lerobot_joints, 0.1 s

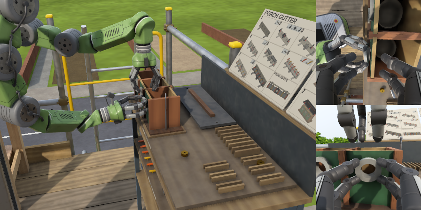R joints -33 -30 30 65 38 59 27, 503 -109 125, 99 -10 13, -10 -99 1, 29, tips 19 -23 146, 18 22 146, -18 23 146, -18 -23 146. L joints -35 24 40 46 124 143 -33, 515 -110 196, 0 0 -100, 98 -21 0, 46, tips 18 31 147, 18 -31 147, -18 -31 147, -18 31 147. Torso joints 844. Base. Camera 42 -1216 685, 39 82 -43, 90 -44 -2
{"right_j1.pos": -32.9, "right_j2.pos": -30.4, "right_j3.pos": 29.6, "right_j4.pos": 65.2, "right_j5.pos": 38.2, "right_j6.pos": 58.5, "right_j7.pos": 26.8, "right_grip.pos": 23, "right_thumb_x.pos": 18.9, "right_thumb_y.pos": -22.8, "right_thumb_z.pos": 145.8, "right_index_x.pos": 18.4, "right_index_y.pos": 22.4, "right_index_z.pos": 146.0, "right_middle_x.pos": -18.4, "right_middle_y.pos": 23.1, "right_middle_z.pos": 145.9, "right_ring_x.pos": -18.4, "right_ring_y.pos": -23.1, "right_ring_z.pos": 145.8, "left_j1.pos": -35.3, "left_j2.pos": 23.8, "left_j3.pos": 40.2, "left_j4.pos": 46.3, "left_j5.pos": 124.0, "left_j6.pos": 142.9, "left_j7.pos": -33.0, "left_grip.pos": 36, "left_thumb_x.pos": 17.9, "left_thumb_y.pos": 30.8, "left_thumb_z.pos": 146.6, "left_index_x.pos": 18.4, "left_index_y.pos": -31.0, "left_index_z.pos": 147.1, "left_middle_x.pos": -18.4, "left_middle_y.pos": -30.9, "left_middle_z.pos": 146.8, "left_ring_x.pos": -18.4, "left_ring_y.pos": 30.7, "left_ring_z.pos": 147.0, "t1.pos": 844.4, "forward.pos": 0.0, "left.pos": 0.0, "turn_left.pos": 0.0}

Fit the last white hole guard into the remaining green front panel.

{"right_j1.pos": -32.2, "right_j2.pos": -30.0, "right_j3.pos": 29.6, "right_j4.pos": 64.7, "right_j5.pos": 38.6, "right_j6.pos": 58.0, "right_j7.pos": 26.9, "right_grip.pos": 12, "right_thumb_x.pos": 18.6, "right_thumb_y.pos": -10.5, "right_thumb_z.pos": 141.4, "right_index_x.pos": 20.4, "right_index_y.pos": 4.4, "right_index_z.pos": 139.0, "right_middle_x.pos": -16.4, "right_middle_y.pos": 5.1, "right_middle_z.pos": 139.9, "right_ring_x.pos": -16.4, "right_ring_y.pos": -4.1, "right_ring_z.pos": 138.8, "left_j1.pos": -35.3, "left_j2.pos": 23.9, "left_j3.pos": 40.1, "left_j4.pos": 46.3, "left_j5.pos": 124.0, "left_j6.pos": 142.8, "left_j7.pos": -32.9, "left_grip.pos": 36, "left_thumb_x.pos": 17.9, "left_thumb_y.pos": 30.9, "left_thumb_z.pos": 146.6, "left_index_x.pos": 18.4, "left_index_y.pos": -31.1, "left_index_z.pos": 147.0, "left_middle_x.pos": -18.4, "left_middle_y.pos": -31.0, "left_middle_z.pos": 146.7, "left_ring_x.pos": -18.4, "left_ring_y.pos": 31.1, "left_ring_z.pos": 147.1, "t1.pos": 844.4, "forward.pos": 0.0, "left.pos": -0.1, "turn_left.pos": 0.0}
